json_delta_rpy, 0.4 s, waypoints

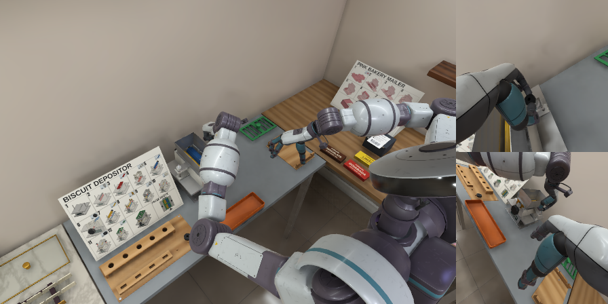R 506 -244 1085, 0 -1 -100, 87 49 0, 112, tips 21 -9 153, 33 121 156, 9 125 155. L 809 -78 1021, -1 1 -100, -100 0 1, 11, tips 24 -35 133, 26 -78 135, 9 -56 78. Base. Camera 27 564 2052, 50 -47 -73, -66 -75 4

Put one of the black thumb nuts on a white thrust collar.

{"right": {"position": {"x": -0.4, "y": 0.0, "z": 0.4}, "grip": 0.95, "thumb": {"thumb_x": 0.1, "thumb_y": -0.3, "thumb_z": -0.5}, "index": {"index_x": 1.0, "index_y": 5.6, "index_z": -1.9}, "middle": {"middle_x": 0.0, "middle_y": 0.5, "middle_z": 0.0}}, "left": {"position": {"x": -0.8, "y": 0.6, "z": -6.3}, "grip": 0.00, "thumb": {"thumb_x": 0.3, "thumb_y": -9.1, "thumb_z": -3.4}, "index": {"index_x": 1.2, "index_y": 9.9, "index_z": -4.2}, "middle": {"middle_x": 0.0, "middle_y": 0.0, "middle_z": -0.1}}, "base": {"forward": 0.0, "left": -0.3, "turn_left": 0.0}}
